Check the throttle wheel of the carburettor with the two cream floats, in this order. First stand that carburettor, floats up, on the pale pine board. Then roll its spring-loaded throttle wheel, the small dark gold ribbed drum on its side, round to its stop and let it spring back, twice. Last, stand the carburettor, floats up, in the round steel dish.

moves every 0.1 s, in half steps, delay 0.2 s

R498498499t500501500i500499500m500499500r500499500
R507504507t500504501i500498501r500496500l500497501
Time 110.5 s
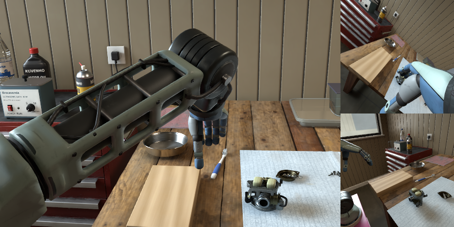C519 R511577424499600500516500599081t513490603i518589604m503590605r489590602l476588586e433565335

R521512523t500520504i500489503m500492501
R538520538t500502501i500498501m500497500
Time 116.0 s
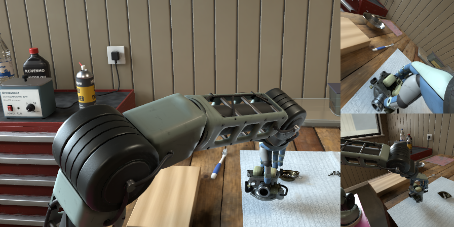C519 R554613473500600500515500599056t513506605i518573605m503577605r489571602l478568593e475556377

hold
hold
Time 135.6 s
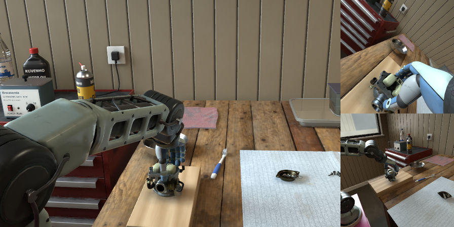C519 R493615480500600500515500599059t513505605i517575606m503577605r490574602l476575592e445554361

R498486499t501526496i500487500m501486499r500496500l500497500
R498476499m501485498
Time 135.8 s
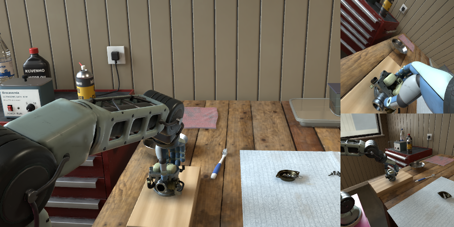C519 R493615480500600500515500599057t513507605i517575606m503578605r490574602l476576592e445554361

R498466499
R498462499
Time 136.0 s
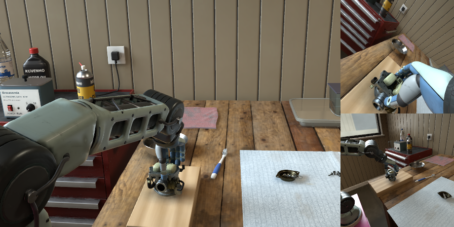C519 R493614480500600500515500599056t513508605i518575606m503579605r490574602l477574592e445554361

R498466499
R499476497
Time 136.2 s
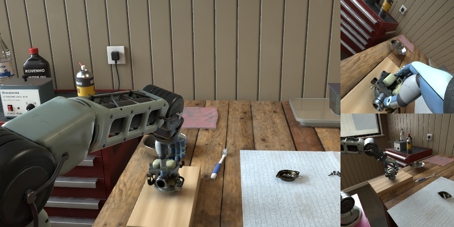C519 R493611480500600500515500599056t514507605i518574606m503578605r490573602l477572592e445554361

R499484497
R498492499
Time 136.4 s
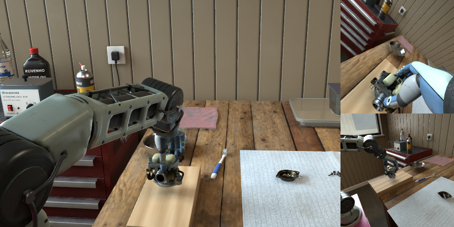C519 R493608480500600500515500599056t514507605i518574606m503578605r490573602l476573592e444554361

hold
hold
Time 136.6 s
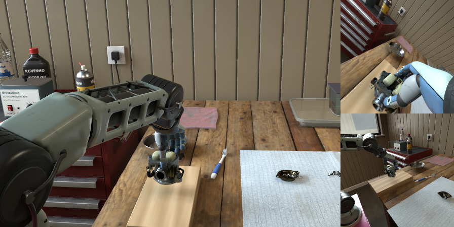C519 R493606480500600500515500599056t514507605i518574606m503578605r490573602l476573592e444554360

R497492519
R497488546
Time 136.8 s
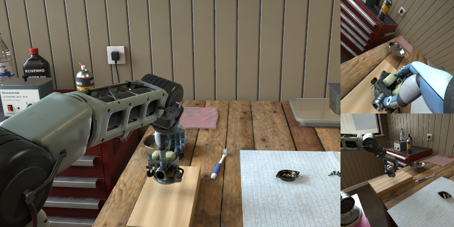C519 R493606480500600500515500599056t514507605i518574606m503578605r490573602l476573592e444554360

R498488572
R497486588
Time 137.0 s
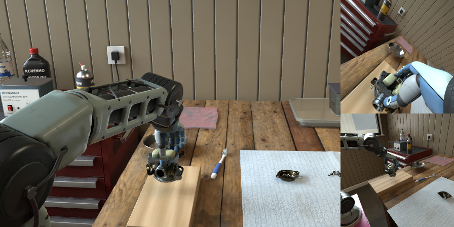C519 R492605485500600500515500599056t514507605i518574606m503577605r490573602l476573592e444552365

R496488597t499526495i499489499m501487499r500497500
R495490598501500498500
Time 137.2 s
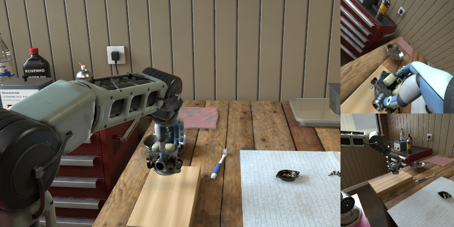C519 R492604495500600500515500599056t514507605i518574606m503577605r490573602l476573592e444550375

R498492598
R497494599
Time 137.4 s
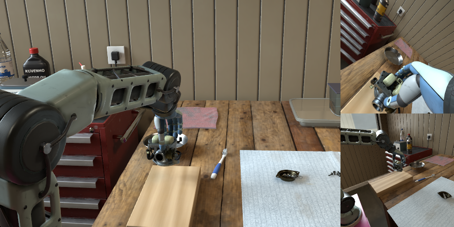C519 R492604503500600500515500599056t513507605i518574606m503578605r490573602l476573592e444549381

R496494597
R496494597
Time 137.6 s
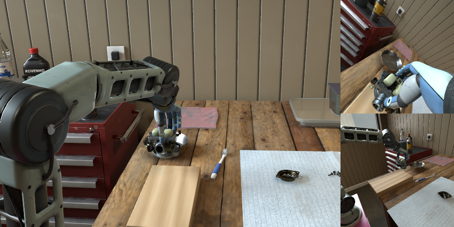C519 R491603514500600500515500599056t513507605i517574606m503578605r490573602l476573592e442548392

R496496597
R496498597
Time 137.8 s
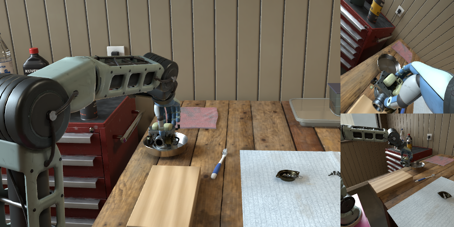C519 R491603528500600500515500599056t513507605i517574606m503578605r490573602l476573592e439548411

R497500599
R497504595e487528603
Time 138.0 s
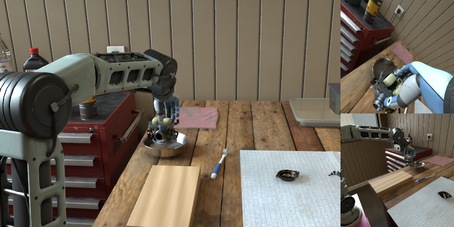C519 R490604539500600500515500599056t513507605i517574606m503578605r490573602l476573592e437550422

R497508588
R495512575
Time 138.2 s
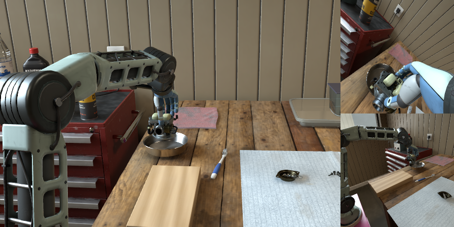C519 R490604547500600500515500599056t513507605i517574606m503578605r490573602l476573592e436551428

R498512556
R497510538
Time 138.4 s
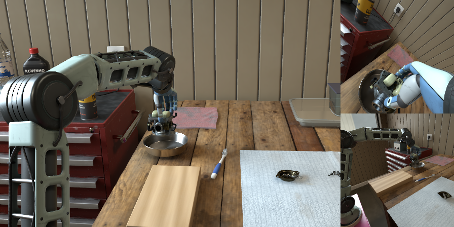C519 R490606557500600500515500599056t513507605i517574606m503578605r490573602l476573592e435555439

R498504518
R500498504
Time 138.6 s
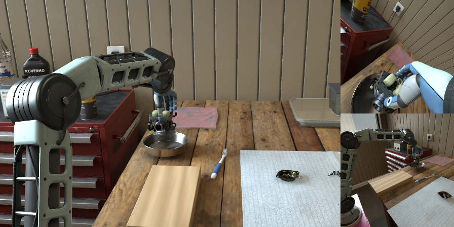C519 R489608563500600500515500599056t513507605i517574606m503578605r490573602l476573592e435558447

hold
hold
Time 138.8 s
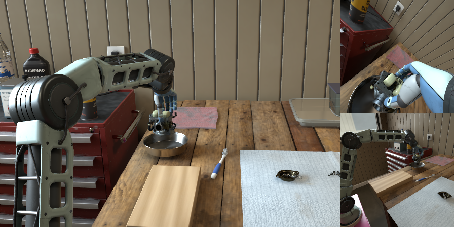C519 R489609564500600500515500599056t513507605i517574606m503578605r490573602l476573592e435559448

hold
R498496499
R499498497
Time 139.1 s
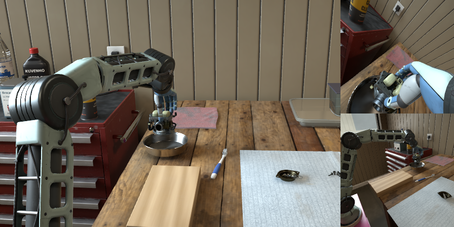C519 R489608564500600500515500599056t513507605i517574606m503578605r490573602l476573592e435559448

R502512497500502500500
R504524493
R503532495500502500500
